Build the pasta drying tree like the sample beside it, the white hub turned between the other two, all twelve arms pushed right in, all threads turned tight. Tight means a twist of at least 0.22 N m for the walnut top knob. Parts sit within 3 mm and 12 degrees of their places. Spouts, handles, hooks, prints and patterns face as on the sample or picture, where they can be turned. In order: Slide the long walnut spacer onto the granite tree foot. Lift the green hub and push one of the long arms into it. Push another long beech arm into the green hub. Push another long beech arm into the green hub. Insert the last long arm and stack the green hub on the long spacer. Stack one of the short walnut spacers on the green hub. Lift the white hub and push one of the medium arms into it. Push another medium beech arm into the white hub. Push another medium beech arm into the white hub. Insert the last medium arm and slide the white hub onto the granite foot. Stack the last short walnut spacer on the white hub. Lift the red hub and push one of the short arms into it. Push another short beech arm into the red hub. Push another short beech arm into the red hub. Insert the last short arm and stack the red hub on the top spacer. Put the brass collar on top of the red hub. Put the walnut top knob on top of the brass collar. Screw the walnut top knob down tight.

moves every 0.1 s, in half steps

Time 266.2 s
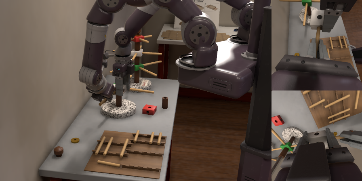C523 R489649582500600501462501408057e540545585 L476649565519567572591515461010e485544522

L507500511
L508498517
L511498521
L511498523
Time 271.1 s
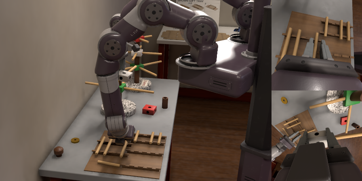C523 R483638601500600500536500593057e540541596 L493689553512571570599500483023e484579512

L503516502
L503526502
L502532501
L502526501
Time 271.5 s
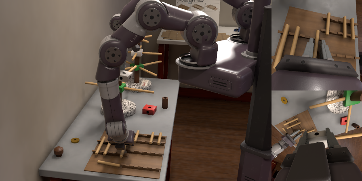C523 R483639601500600500536500593057e540541596 L493696554512570570599500483023e485585513

L503514499
L503506499
hold
hold
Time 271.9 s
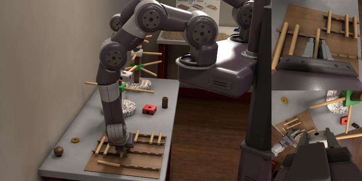C523 R483638601500600500536500593057e540541596 L493697553512571570599500483023e485587513

L504498500500500500476
hold
hold
L502498501
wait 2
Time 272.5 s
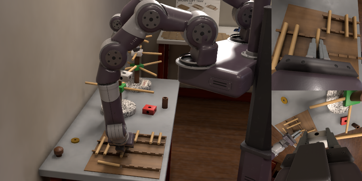C523 R483638601500600500536500593057e540541596 L493697554512571570599500483010e485587513

L503482499
L502462501
L497432505501502503500
L492408514503504507500
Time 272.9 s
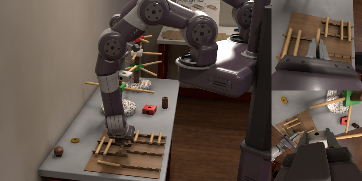C523 R483639601500600500536500593057e540541596 L492687554511571570599502483010e485579513

L481390523504510512500
L472380534505514515500
L468376541507516516500
L467374543507516516500
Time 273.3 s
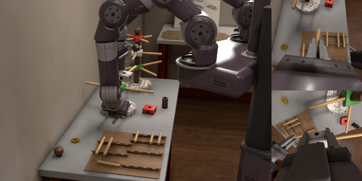C523 R483639601500600500536500593057e540541596 L486662561509570571596513474010e486555519

L467374543507516519500
L469380542507516519500
L482404548506512513500
L496434552505508508500
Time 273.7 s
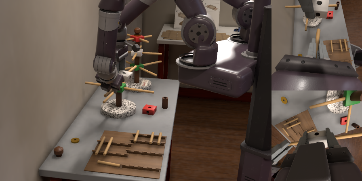C523 R483638601500600500536500593057e540541596 L480640570508569572591525466010e493534525

L503466544502504504500
L509486531
L508496517502502501500
hold
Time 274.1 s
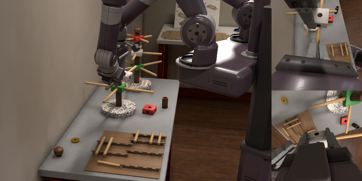C523 R483639601500600500536500593057e540541596 L481637576509568572590526464010e495531530

hold
hold
hold
L502500504
L501504506500498500500
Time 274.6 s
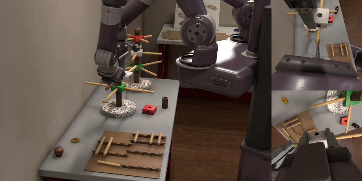C523 R483638601500600500536500593057e540541596 L481638576509568572590526464010e495531530

L503506507
L505504508
L505502510
L506500513
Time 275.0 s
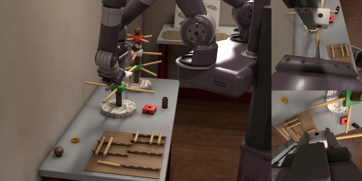C523 R483639601500600500536500593057e540541596 L481639578508568573590526465010e495533531

L508498514
L509498515502500501500
L513500520506496499500
L514502523508492498500
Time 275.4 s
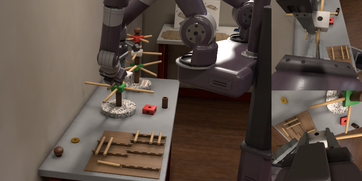C523 R483639601500600501536499593057e540541596 L483639581508567574590526466010e496533533

R502496497499502502500 L513502517
hold
L506500509
L505500508
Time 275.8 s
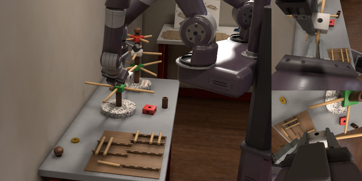C523 R484639602500600502536498593057e540541596 L484639583506566575591527469010e496534534

hold
L505500510
L508498514
L509498520
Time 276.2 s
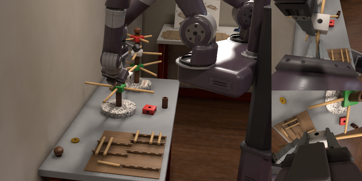C523 R484639602500600502536498593057e540541596 L484639583506566575591527469010e497534535

L511498523
L512498526
L512498526
L510500522503500499500
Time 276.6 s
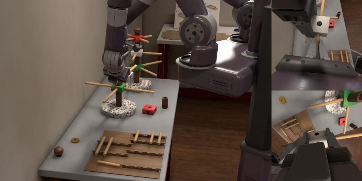C523 R484639603500600502535498594057e540541596 L485639586506566575591526469011e498534537

L507498516
L501496503499506502500
L494494494496508502523
L498496496497506501500
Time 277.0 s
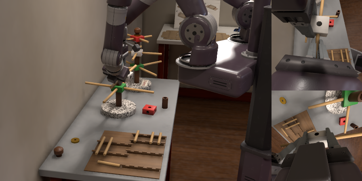C523 R483638601500600501536499593057e540541596 L485639586508568573590526466019e498533537

L500498500
hold
L503496499
L504490493
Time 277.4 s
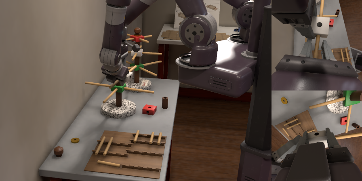C523 R483639601499600501537500593057e540541596 L484639586508568573590526465034e497533537

L504480486
L501468472
L498458457
L495452443
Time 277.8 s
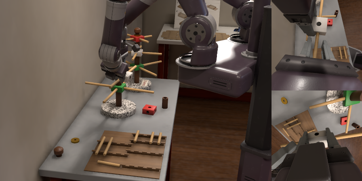C523 R483639601499600500537500593057e540541595 L484634581508568573590526465034e499527532

L492452436
L493462446
L496474465500502500500
L501486484
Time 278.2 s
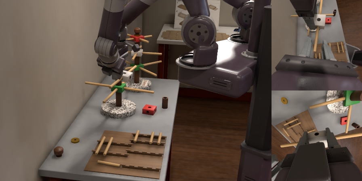C523 R483638601499600501537500593057e540541596 L482625568508568573590527465034e501520523

hold
hold
hold
hold
hold
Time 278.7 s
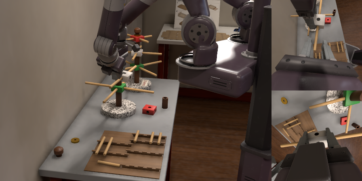C523 R483638601499600501537500593057e540541596 L482624568509568573590526465034e501520523

L503498499
hold
hold
R503498502497518501500
R503498502496542500500 L504502498
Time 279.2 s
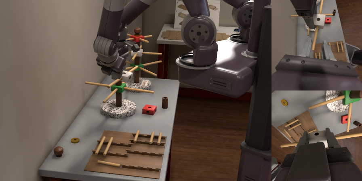C523 R483639601499600499546501589057e540541596 L482625568509568573590526465034e501520523

R504498500494570501500 L501520494499498497500
R504498500493594500500 L498544487499494494500
R504498500491606499500 L493580477498492492500e448568489
R503498502491610499500 L491610469496490488490e432594484
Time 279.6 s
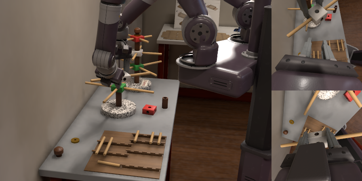C523 R484639601497600495592504538057e541540597 L481638564509568573592521468034e494528521

R503498502489610498500 L489624465495488485500
R504496500489604495500 L490628463495486485500
R507496500490580496500 L492628464494486487500
R504496500494554499500 L492628464492486486500
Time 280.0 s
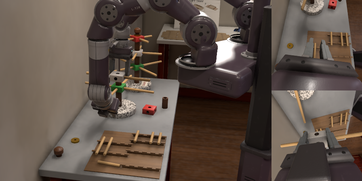C523 R484639601494599491596503471057e542539599 L478665557511569572597509476024e483554516

R503498502498528499500 L490624466494486487500
L491616469495488490500
R503498499 L495586478495492492500
R503496499500500500500 L497552489
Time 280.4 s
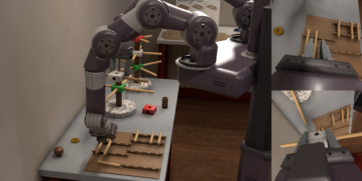C523 R484639601494599491593502464057e542539599 L476687551512570571598500483024e480577511

L500522496497496501500
hold
R504498500
hold
L502500501
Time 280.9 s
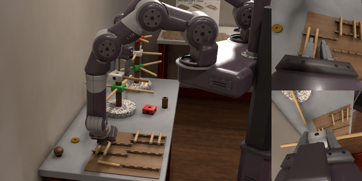C523 R484639601494599491593502464057e542539599 L476689551511570570599500484024e480580511

hold
hold
L503504499
L503514499
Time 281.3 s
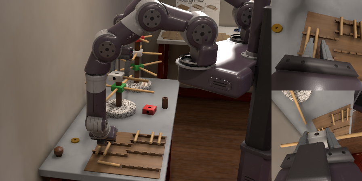C523 R484639601494599491593502464057e542539599 L476690551511570570599500484024e480580511

L501524498
L500532500
L503528499
L503518499
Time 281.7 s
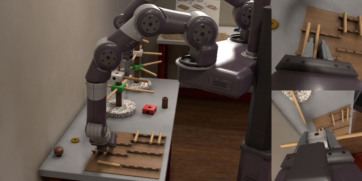C523 R484639601494599491593502464057e542539599 L476696551511570570599500484024e481587511

hold
L502502501497500501500
L502498501
L502498501500500500476
